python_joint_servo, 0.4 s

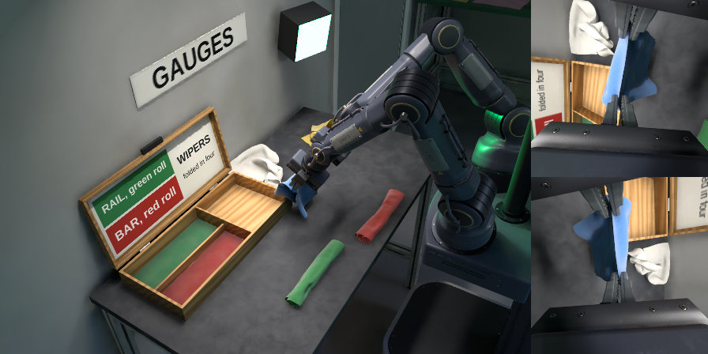R joints -39 53 5 88 -63 38 -2, 526 132 147, 54 11 -83, 84 -4 54, 4. L joints 0 23 -7 114 -25 10 -79, 527 240 146, 55 -12 -83, -84 -4 -55, 6. Torso joints 492. Base. Camera -94 1193 1068, 48 -63 -62, -82 -56 -7
right.servo_j([-0.683, 0.922, 0.083, 1.544, -1.106, 0.659, -0.039])
right.gripper.move(0.004)
left.servo_j([0.006, 0.395, -0.119, 1.987, -0.429, 0.177, -1.376])
left.gripper.move(0.006)
torso.move(0.492)
base.move(0.000, 0.000, 0.000)

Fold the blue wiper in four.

right.servo_j([-0.898, 0.962, -0.134, 1.743, -1.425, 0.510, 0.464])
right.gripper.move(0.000)
left.servo_j([-0.147, 0.447, -0.375, 2.207, -0.455, -0.210, -1.348])
left.gripper.move(0.007)
